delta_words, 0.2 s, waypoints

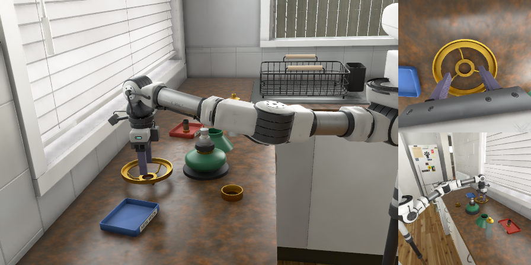R -172 464 970, 0 100 1, 5 -1 100, 64. Base. Camera 513, -1 36 93, 100 4 0

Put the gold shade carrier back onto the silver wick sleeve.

R down 36 B500500500
